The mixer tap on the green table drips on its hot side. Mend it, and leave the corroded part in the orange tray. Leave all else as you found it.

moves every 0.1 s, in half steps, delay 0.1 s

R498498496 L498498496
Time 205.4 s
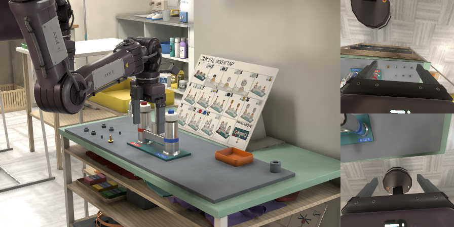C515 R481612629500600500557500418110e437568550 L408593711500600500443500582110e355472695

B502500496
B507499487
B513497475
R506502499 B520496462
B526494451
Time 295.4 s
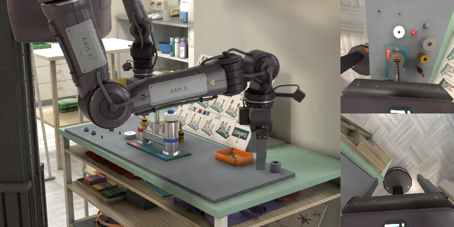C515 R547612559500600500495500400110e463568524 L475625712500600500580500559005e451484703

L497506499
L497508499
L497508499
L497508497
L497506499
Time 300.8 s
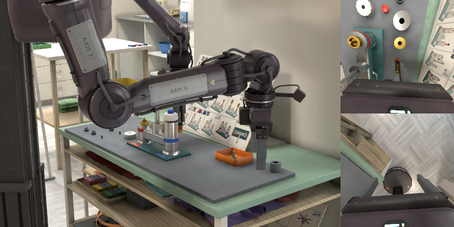C515 R547612559500600500495500400110e463568524 L504631716500600501582500558011e456506703

L433424488499502498500
L420440487499502498500
L416460487500504500500
L418478488
L432496489498502501500
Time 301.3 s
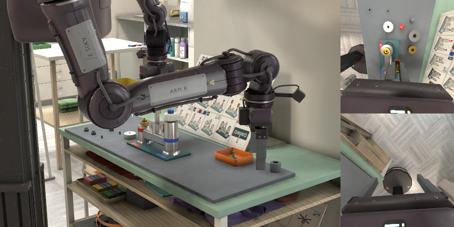C515 R547612558500600500495500400110e463568524 L484615713500600501583500555011e452479702

L446506491498504501500
L467512495
L486514498502502499500
L494510496
hold
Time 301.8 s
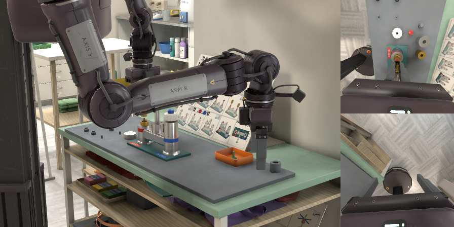C515 R547612559500600500495500400110e463568524 L475618712500600500584500554011e451476701

hold
hold
L499500498
L500504500
L498506501500478500500
L497506499500438500500
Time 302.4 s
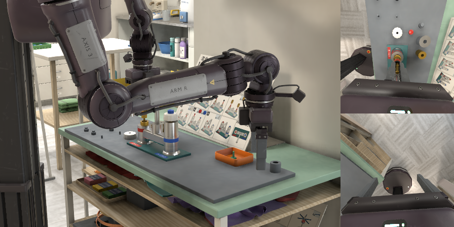C515 R547612559500600500495500400110e463568524 L475618712500600500584500554011e451477701

L498504496500412500500
L497504497500404500500
L497504499500402500500
L497502499500402500500
L499502498500402500500
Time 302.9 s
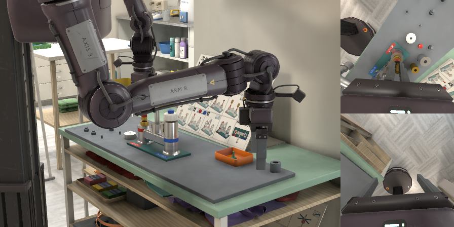C515 R547612559500600500495500400110e463568524 L475620712500600500523500597011e449480702

L497502497500402500500
L497502497502402499500
L497502499502404499500
L499502498499404498500
L497500499499402498500
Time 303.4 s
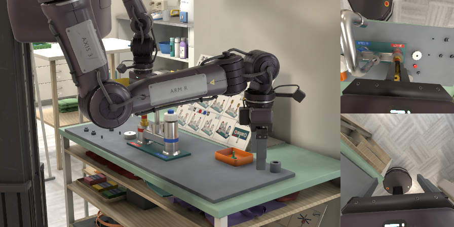C515 R547612559500600500495500400110e463568524 L475622712499600500435499576011e448481703

L497500499500424500500
L497500497500462500500
hold
hold
L497500497500550500500
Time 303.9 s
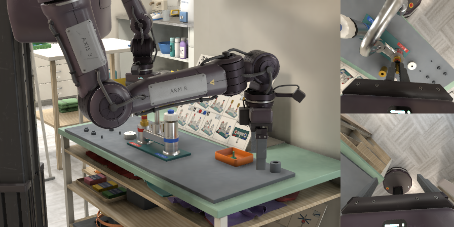C515 R547612559500600500495500400110e463568524 L475622712500600500405500533011e447482703

L497500497500598500500
L497500499500616500500
L497500499500618500500
L497500499500618500500e503504501
L497500499500616500500
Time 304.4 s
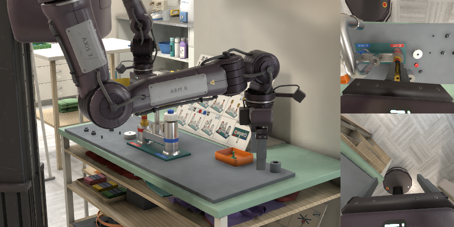C515 R547612559500600500495500400110e463568524 L475622712500600500458500591011e449482703

L497500499502616499500
L497500499502616499500
L497500499500616500500
L497500499500616500500
L497500499502616499500
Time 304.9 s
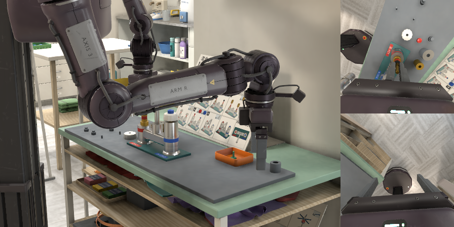C515 R547612559500600500495500400110e463568524 L475622712500600500563500578011e450481702

L497500499502616499500
L497500499500618500500
L497500499500616500500
L497500499502616499500
L497500499502616499500
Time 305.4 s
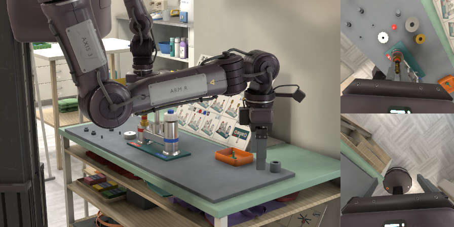C515 R547612559500600500495500400110e463568524 L475622712500600499598500479011e453480702

L497500499500616500500
L497500499500616500500
L497500499500616500500
L499500498500616500500
L499500498500616500500
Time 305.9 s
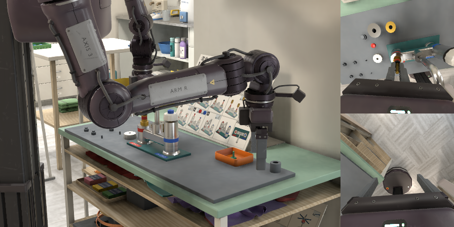C515 R547612559500600500495500400110e463568524 L475622712500600499525500403011e456479702

L499500498500616500500
L497500499500616500500
L497500499500616500500
L499500498500618500500
L499500498500610500500
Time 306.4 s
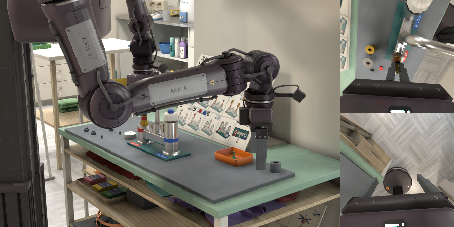C515 R547612559500600500495500400110e463568524 L475622712500600500424500435011e460479701

L498500496500566500500
L498500496500522500500
hold
hold
L497498499500500500500
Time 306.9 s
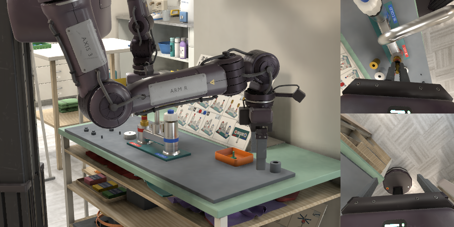C515 R547612559500600500495500400110e463568524 L475622712500600500402500482011e462478701

hold
hold
hold
L499498498500500500511
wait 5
L497498497500496500500
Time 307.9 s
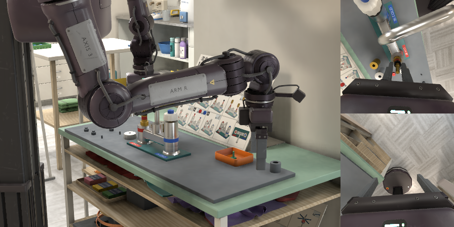C515 R547612559500600500495500400110e463568524 L475622712500600500402500482022e462478701

L497498497500458500500
L497500497500410500500
L497500497502388499500
L497498499502384499500
L497498497500382500500
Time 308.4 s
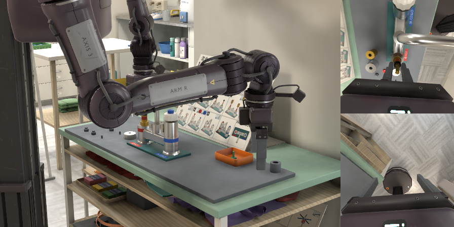C515 R547612559500600500495500400110e463568524 L475623712500600500426500433022e460479701

L499498498500382500500
L497498499500382500500
L497498499502382499500
L497498497502384499500
L497498497500384500500
